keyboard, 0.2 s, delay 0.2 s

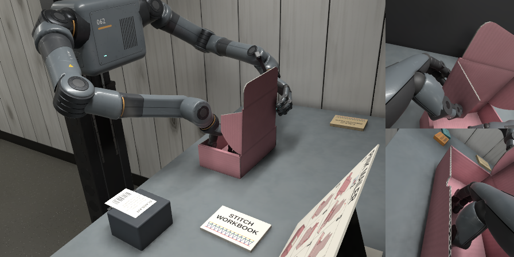R 56 608 1070, 1 100 0, 85 -1 53, 55, tips 16 9 124, 26 79 125, 6 82 124, -16 84 121. L 221 464 1117, -54 47 -70, -79 0 61, 50, tips 16 -12 123, 26 -78 124, 6 -78 125, -15 -79 121. Base. Camera 627, -4 43 90, 100 8 0

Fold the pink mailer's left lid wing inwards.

R> x1 L> a1 s6 x12 index 0 1 0 middle 0 3 0 ring 0 2 0
